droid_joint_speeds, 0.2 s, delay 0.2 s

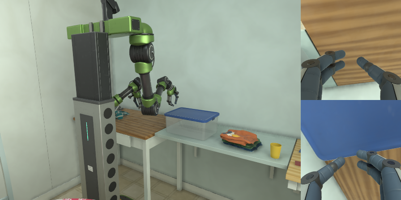R joints -19 12 108 -26 -70 -147, 619 -103 1002, 28 0 -96, -93 26 -27, 22, tips 0 -20 146, 12 19 146, -12 19 147. L joints -23 -1 123 -48 -107 -98, 469 156 978, 24 0 -97, 25 97 6, 22, tips 0 20 145, 12 -19 147, -12 -18 147. Torso joints 677. Base. Camera -913 -1057 1400, 77 61 -20, 61 -79 -2

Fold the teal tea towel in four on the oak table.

[0.01, 0.00, 0.00, 0.01, 0.00, 0.00, 0.82, 0.000, 0.000, 0.000, 0.000, 0.000, 0.000, 0.000, 0.000, 0.000, -0.01, 0.00, -0.01, 0.00, 0.00, 0.00, 0.83, 0.000, 0.000, 0.000, 0.000, 0.000, 0.000, 0.000, 0.000, 0.000, 0.000, 0.021, 0.302, -0.07]
